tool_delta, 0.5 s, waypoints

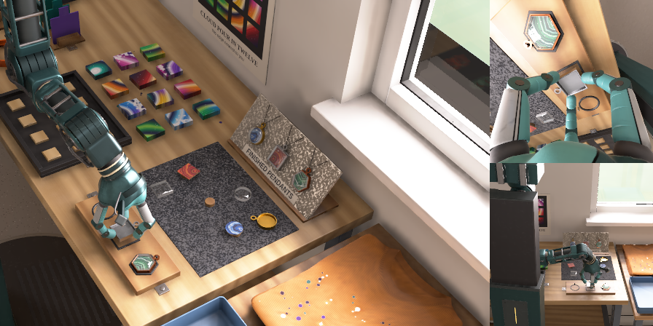R -153 1255 1099, 0 100 0, -91 0 42, 43, tips 0 -31 152, 24 14 151, -27 16 152. Base. Camera 1300, 5 69 72, 100 -7 0

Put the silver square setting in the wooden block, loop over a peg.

R501501508500500501485t500507498i495496498m508492497 B500500500
